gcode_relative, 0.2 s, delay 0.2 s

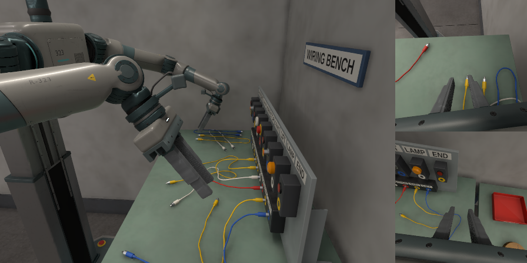R 622 -389 321, 57 1 -82, 1 -100 0, 34. L 505 495 88, -48 -8 -87, -15 99 0, 34. Base. Camera 667 -794 607, -13 91 -38, 99 12 -3

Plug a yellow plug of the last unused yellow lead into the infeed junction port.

T2 G91 G1 X0.0 Y1.0 Z-2.6
